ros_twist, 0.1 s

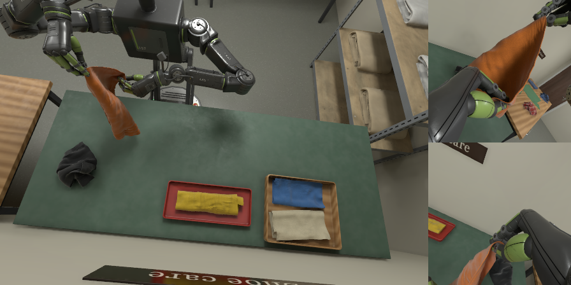R 461 -87 458, 32 25 -91, 94 -2 33, 0, tips 15 41 124, 25 49 125, 6 44 125, -10 43 56, -22 42 51. L 365 -50 297, -25 -95 -16, -97 26 -1, 0, tips 13 -42 125, 24 -48 125, 6 -50 126, -10 -40 60, -21 -40 54. Base. Camera 840 306 1005, -34 5 -94, -9 99 8

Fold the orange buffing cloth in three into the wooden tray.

right_twist: {linear: {x: 0.000, y: 0.000, z: 0.000}, angular: {x: 0.00, y: 0.00, z: 0.00}}
right_gripper: {position: 0.000}
right_thumb: {thumb_x: 0.000, thumb_y: 0.000, thumb_z: 0.000}
right_index: {index_x: 0.000, index_y: 0.000, index_z: 0.000}
right_middle: {middle_x: 0.000, middle_y: 0.000, middle_z: 0.000}
right_ring: {ring_x: 0.000, ring_y: 0.000, ring_z: 0.000}
right_little: {little_x: 0.000, little_y: 0.000, little_z: 0.000}
left_twist: {linear: {x: 0.000, y: 0.000, z: 0.000}, angular: {x: 0.00, y: 0.00, z: 0.00}}
left_gripper: {position: 0.000}
left_thumb: {thumb_x: 0.000, thumb_y: 0.000, thumb_z: 0.000}
left_index: {index_x: 0.000, index_y: 0.000, index_z: 0.000}
left_middle: {middle_x: 0.000, middle_y: 0.000, middle_z: 0.000}
left_ring: {ring_x: 0.000, ring_y: 0.000, ring_z: 0.000}
left_little: {little_x: 0.000, little_y: 0.000, little_z: 0.000}
cmd_vel: {linear: {x: 0.000, y: 0.000}, angular: {z: 0.00}}
